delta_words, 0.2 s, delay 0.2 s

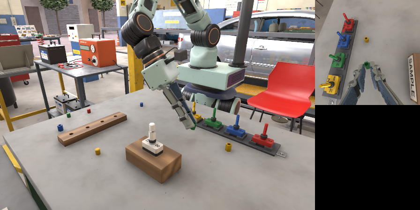R 86 258 495, 50 84 -20, -38 0 -92, 15. Base. Camera 1201, 0 39 92, 100 1 0

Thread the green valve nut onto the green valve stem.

R right 2 down 35 near 1 tipnear 4 tipright 9 close 14 B500500500
